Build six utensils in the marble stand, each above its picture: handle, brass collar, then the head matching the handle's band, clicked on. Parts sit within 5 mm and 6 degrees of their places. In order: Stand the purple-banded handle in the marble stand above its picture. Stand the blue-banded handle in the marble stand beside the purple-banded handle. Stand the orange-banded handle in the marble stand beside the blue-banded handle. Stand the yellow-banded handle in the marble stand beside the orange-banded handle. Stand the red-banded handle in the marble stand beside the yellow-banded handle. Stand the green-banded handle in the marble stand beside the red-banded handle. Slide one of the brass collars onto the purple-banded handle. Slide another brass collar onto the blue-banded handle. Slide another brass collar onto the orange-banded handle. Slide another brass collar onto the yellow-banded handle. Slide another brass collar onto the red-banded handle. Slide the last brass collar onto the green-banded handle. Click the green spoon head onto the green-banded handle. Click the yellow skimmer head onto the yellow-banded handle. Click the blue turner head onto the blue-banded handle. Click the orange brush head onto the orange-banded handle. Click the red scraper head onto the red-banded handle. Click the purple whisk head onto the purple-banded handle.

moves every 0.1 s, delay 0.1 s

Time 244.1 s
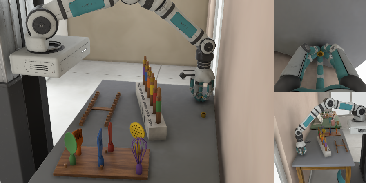C524 R574664601500600500564500577014t500485646i515495646m509512646r491512646l486495645e491542586

R493479494
R486473487
R480468480
R476464476
R474463474m494491494l508504495
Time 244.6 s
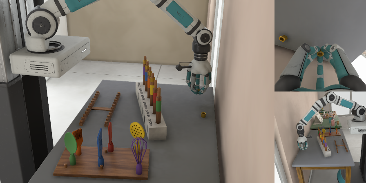C524 R567651594500600500564500577014t500485646i515495646m509512646r491512646l486495645e486530583

R473464474500499500500t500508496i489503494m493489493r506490494l510505494
R473466473t500509495i487504492m492488492r507489492l511505493
R472467472t500510495r508488492l512505493
R471468471
R470470470500499501500
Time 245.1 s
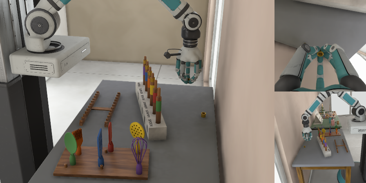C524 R553632579501600500564499577014t500485646i515495645m509512646r491512646l486495645e472509576

R469472469m492488492
R468474469
R468477468r507489493l511504494
R467480467499499501500
R467482467t500509495i488503493m493489493
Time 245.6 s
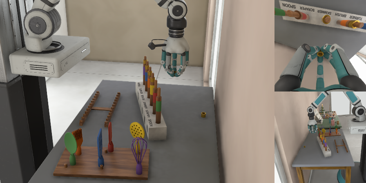C524 R536618562500600501563499578014t500485646i515495645m509512646r491512646l486495645e456495569

R467485468
R470490471500500500500
R475493475
R481496481t500508496i491503495m495491494r505491495l508504495
R487498486t500506496i493502496m496493495r504493496l506503496
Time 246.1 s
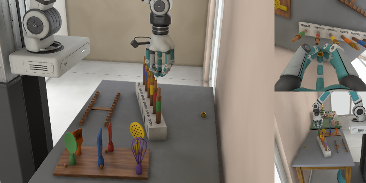C524 R520612546500600500562499578014t500485646i515495645m509512646r491512646l486495645e442488565

R492499492t500506497
hold
R498499499t500507496i491503495m495491495r505492495l508503496
Rt500508496r505491495
hold
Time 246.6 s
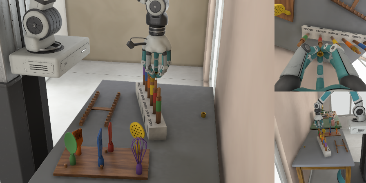C524 R518612543500600500562500578014t500485646i515495645m509512646r491512646l485495645e439488564

R499502500500499500500m494491495
R499507500
R499510500
R499510499
R499511499
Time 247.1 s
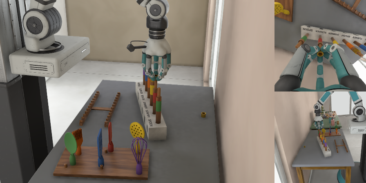C524 R518616544500600500561500579014t500485646i515495645m509512646r491512646l485495645e441488563

R498514500t500507496i492503496m495492495r505492495l507503496
R498516500
R499514499
R499509499
R498503500
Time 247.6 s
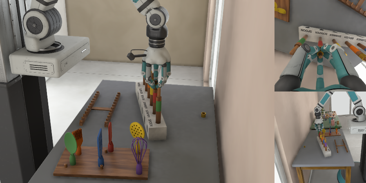C524 R518623543500600500561500579014t500485646i515495646m509512646r491512646l485495645e446491562

R498500500
hold
hold
Rt500504498i496501498m498496498r503496498l504502498
Rt500501500i499500500m500499500r500499500l501500500
Rt500499500i501500500m500501500r499500500l499500500
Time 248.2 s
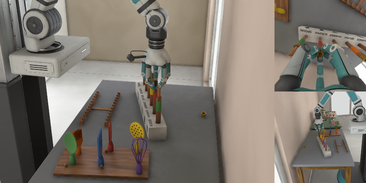C524 R518624543500600500561500579015t500485646i515495646m509512646r491512646l485495646e447491562

Rr499500500
Rt500499499i501500499m500501499r499501499l499500499
Rm501501499
Rt500495500i505498500m504504500r497505500l495498500
Rt500494501i506498501m504505501r497506501l493498501
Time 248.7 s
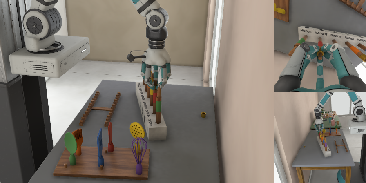C524 R518624543500600500561500579019t500482646i517495645m510514646r489514646l483494645e447491562

Rt500494501
Rm502503500r498503500l497499501
hold
hold
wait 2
R499487499
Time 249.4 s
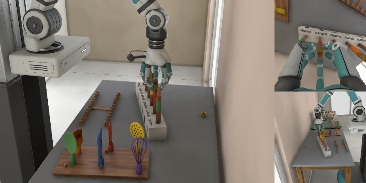C524 R518624543500600500561500579033t500476647i523493646m514520646r486520646l477492647e446491562

R500475500
R504472501
R511477504
R527488509500499500500
R542499514500498500500
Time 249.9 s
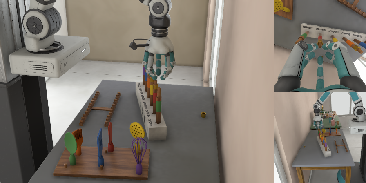C524 R522613545500600500561500579033t500476647i523493646m514520646r486520646l477492647e442489564

R548510516500498500500
R547518516500497500500
R543525514
R539530513501498499500
R536535512501497499500
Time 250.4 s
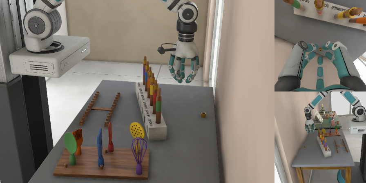C524 R547622554499600500558501581033t500476647i523493646m514520646r486520646l477492647e462500565

R533538511500497499500
R531541510500497499500
R528542509500497499500
R523542507
R518538506500498498500
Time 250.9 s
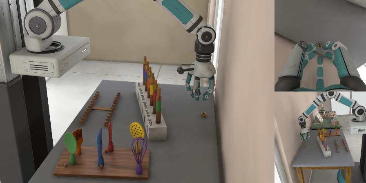C524 R565644560499600500553501585033t500476647i523493646m514520646r486520646l477492647e481520566

R511529503
R505519501500499499500
R501509500
hold
R499499499
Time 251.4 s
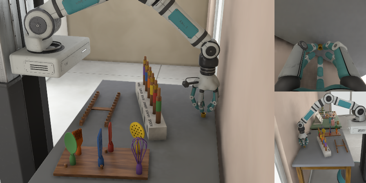C524 R570656562500600500552500586033t500476647i523493646m514520646r486520646l477492647e488532567

hold
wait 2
R499507499
R499515499
R498517499
R499513499
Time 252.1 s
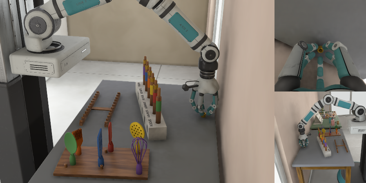C524 R570661562500600500552500586033t500476647i523493646m514520646r486520646l477492647e489534567

R499507499
hold
hold
R499499500t500502500i499500500m499499500r501499500l501501500
Rt500505500i496501500m497497500r503496500l505502500
Rt500505500r505494500
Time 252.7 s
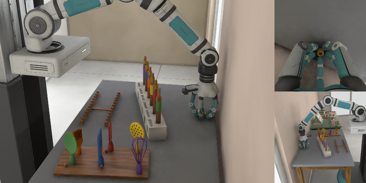C524 R570664562500600500552500586031t500477647i522493646m514519646r486519646l478493647e490537567

Rt500505500i495501500m497496500r503496500l505502500
Rt500505500i495501500m498496500r503496500l505502500
Ri495501500m497496500r502497500l504501500
Rt500503498i497501498m498497498r502497498l504501498
Rt500506496i492503495m495493495r505492495l509503495
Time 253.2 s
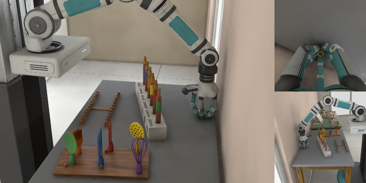C524 R570664562500600500552500586018t500484647i516494647m510514647r490514647l484495647e490537567

Rt500508496i489504494m493491494r507490494l511504494
Rt500509495i487504493m492489493r508489493l512504493
Rt500510495i486504492m492488492r509489492l513504492
Rt500507496i490503494m494491495r508491494l510503494
Rm494492495r507492494
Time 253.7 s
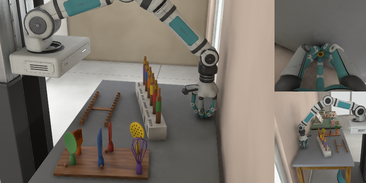C524 R570664562500600500552500586014t500485646i515495646m510513645r491512646l486496645e490537567

R499497499t500507497i490503495l509503495
R498490498
R495482497
R488472492500501500500r507493495l508502495
R480464486500502500500t500506497i491502495m494493496l507502496
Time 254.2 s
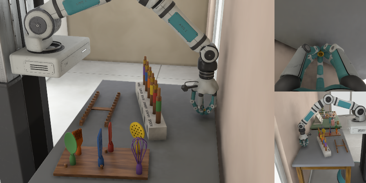C524 R568659561500600500552500586015t500485646i515495646m510513646r491512646l486496645e489534566

R475458482501503500500r506494496
R472457481501503500500t500506496m494493495r506493495
R471458479500504501500t500507496i490503494m493492494r507492494l509503495
R470460479500504501500t500508496i489503494m493491494r508491494l510503495
R468461477500503501500t500509495i488504493m492490493r509490493l511503494
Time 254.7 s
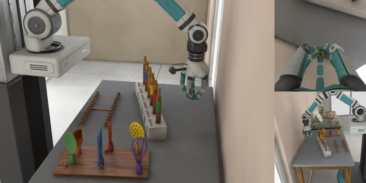C524 R555636550501600500557499582015t500485646i515495646m510513646r491512646l486496645e476513562

R467463476500503501500i487504493
R465466475500504500500
R463469474500504500500
R462474473500503501500
R463479473500503501500
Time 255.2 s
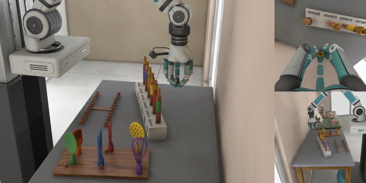C524 R536618537501600500562499578014t500485646i515495646m510513646r491512646l486496646e457497559

R467485476500503501500
R472490480
R479495485499501500500
R486498490499501500500
R492499495
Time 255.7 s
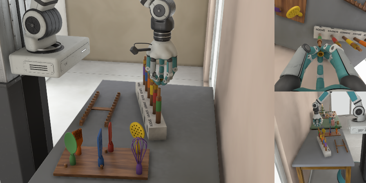C524 R521612526501600500565499576014t500485646i515495646m510513646r491512646l486496646e444491557

hold
hold
hold
hold
R499505500
R499510500
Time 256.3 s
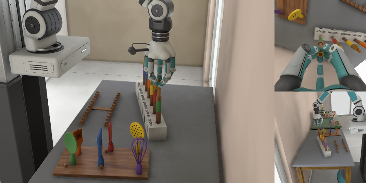C524 R520612525500600500566500576014t500485646i515495646m510513646r491512646l486496646e443490557

R499511500
R499509500
R499512500i488503493
R499515500
R500515499
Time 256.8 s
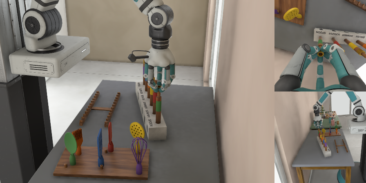C524 R520619525500600500566500576014t500485646i515495646m510513646r491512646l486496646e447492556

R499513500
R499507500
hold
hold
Rt500506497i490502495m494493495r507493495l508502496
Rt500502499i497501499m498497499r503497499l503501499
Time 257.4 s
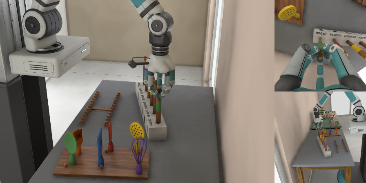C524 R520624525500600500566500576014t500485646i514495646m510513646r491512646l486496646e450494555

Rt500499500i501500500m500501500r500501500l499500500
hold
Rm500501499r500501499
Rt500499499i501500499m501500499r499501499l499500499
Rt500497500i503499500m502502500r498502500l497499500
